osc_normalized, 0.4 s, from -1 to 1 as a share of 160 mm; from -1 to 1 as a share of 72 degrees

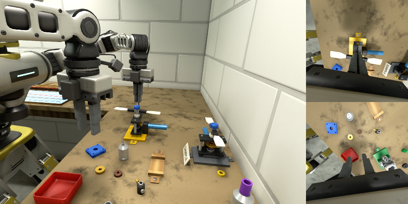R 391 -189 1022, 0 0 -100, 91 -41 0, 30. L 463 111 994, -1 -1 -100, 98 -20 -1, 3. Base. Camera 553 -536 1210, -5 94 -33, 100 6 3

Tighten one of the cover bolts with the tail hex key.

[0.000, 0.000, 0.000, 0.000, 0.000, 0.000, 0.45, -0.014, 0.004, 0.000, -0.004, 0.000, -0.229, 1.00, 0.000, 0.000, 0.000]
